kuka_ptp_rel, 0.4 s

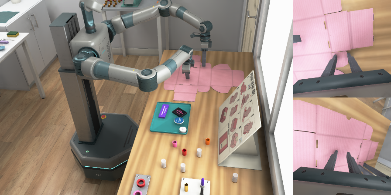R joints 91 23 -89 89 -78 66 -116, 653 37 25, 2 47 -88, 1 88 47, 38. L joints 107 24 -119 67 116 -74 35, 749 202 16, 0 -7 -100, 0 100 -7, 43. Torso joints 546. Base. Camera 785 -1623 1104, -20 77 -60, 98 19 -8

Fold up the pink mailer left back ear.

R: GRIP(40.4)
L: PTP_REL {A1 0.38, A2 1.78, A3 3.76, A4 -0.87, A5 3.25, A6 -1.18, A7 -2.03}
L: GRIP(40.0)
SET_base({forward 0.0, left -0.1, turn_left -0.06})
